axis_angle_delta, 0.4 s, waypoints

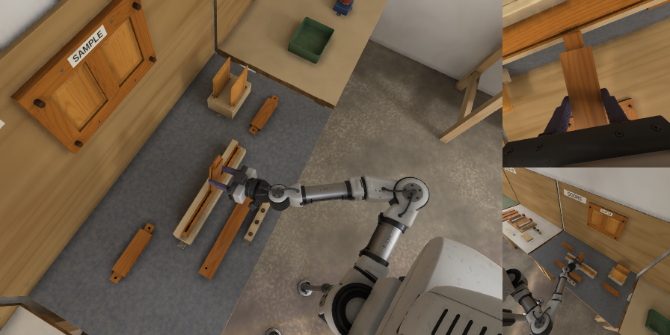R 762 -102 198, 93 20 -32, -17 98 12, 50. Base. Camera 527 160 1143, 16 -35 -92, -79 -61 9

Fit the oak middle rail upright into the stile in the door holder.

position: 0.7 -0.1 -1.1; rotation: -1.00 0.02 -0.04 0.7; gripper: 4.0
base: 0.0 0.0 0.0
